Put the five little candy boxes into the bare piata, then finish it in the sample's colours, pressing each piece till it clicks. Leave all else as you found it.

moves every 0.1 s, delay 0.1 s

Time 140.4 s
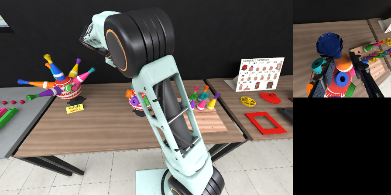C545 R480587393556573539579439499041e494520298

R455500485494485492500
R457505485494485491500
R457513483494485491500
R460518482494485491500
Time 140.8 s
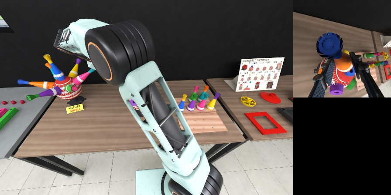C545 R461588386556569546568430523041e485524297

R466524482494486491500
R472530482494486491500
R479535483494486491500
R487534485495488491500
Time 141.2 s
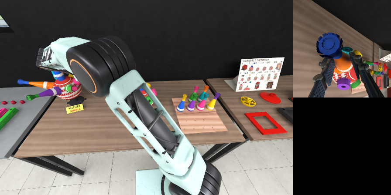C545 R446600378555566551551425543041e477529295

R498527490496491493500
R505519495497494496500
R507508499498497498500
R503502500
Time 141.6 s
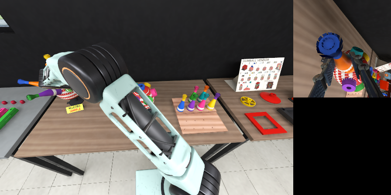C545 R446610375554564555537423552041e476530295

hold
R500499500500500501497
hold
hold
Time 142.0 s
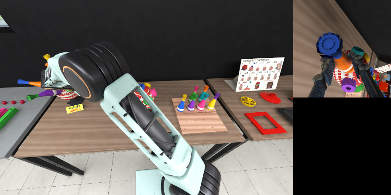C545 R446610375554564555537424553042e476530295

R506502501
R512504502
R515504502
R514503502
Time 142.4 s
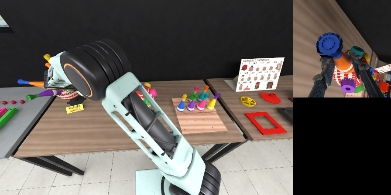C545 R450611375554564555537424553042e478528294

R512504502
R511505501499501500500
R511505501
R512506501
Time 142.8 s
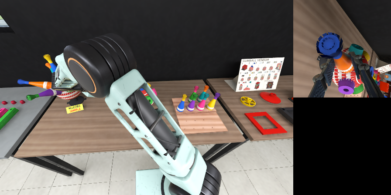C545 R454613376553565555538424553042e481526294

R516508501
R519510501
R519510501
hold
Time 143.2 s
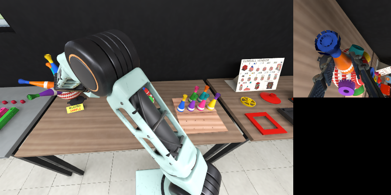C545 R455613376551564557537424553042e483525294

hold
R513506502
R507502501
R499498501
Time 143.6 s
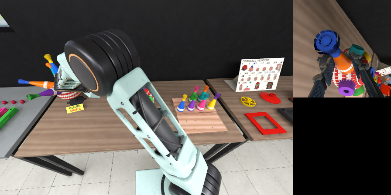C545 R455613376552565555538424553042e482525294

R491494500
R486492499
R487493498
R493497499
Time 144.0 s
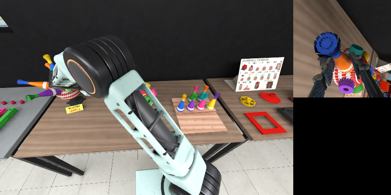C545 R450611376554565554538424553042e479528295

R498499500
hold
hold
R506502500500500502500
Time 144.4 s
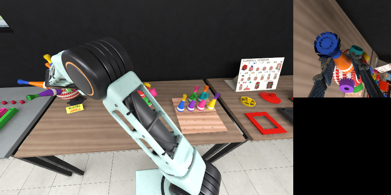C545 R449610376554565554538424553042e478528295

R511505501
R513506501500500502500
R512506501
R511506501
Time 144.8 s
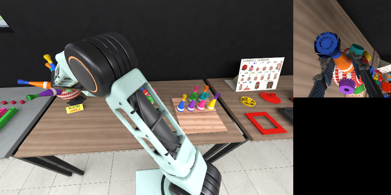C545 R454612376552566554540425553042e482525294

R510506501
R514508501
R518510501
R518510501
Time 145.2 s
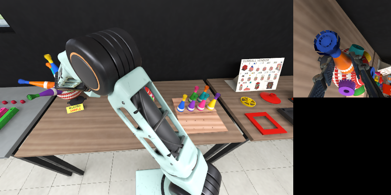C545 R456613376550565557539424553042e484524294

hold
hold
R512506501
R506503501
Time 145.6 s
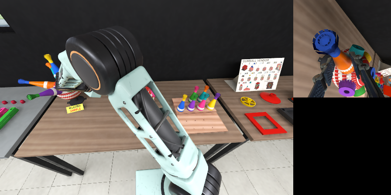C545 R455613376550566556539425553042e483524293

R498498500
R490494499
R486492499
R488494499
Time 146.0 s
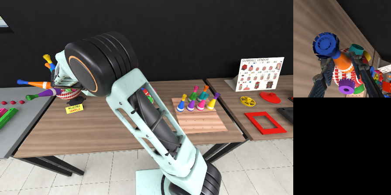C545 R451611376552566554540425553042e480526294

R493497500
R498499500
hold
hold
R506503500
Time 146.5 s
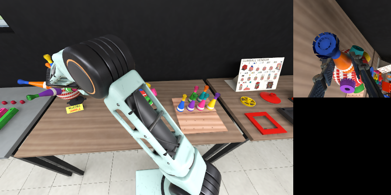C545 R450610376552566554540425553042e479527294

R511505501500501501500
R512506501
R511506501499501500500
R511506500
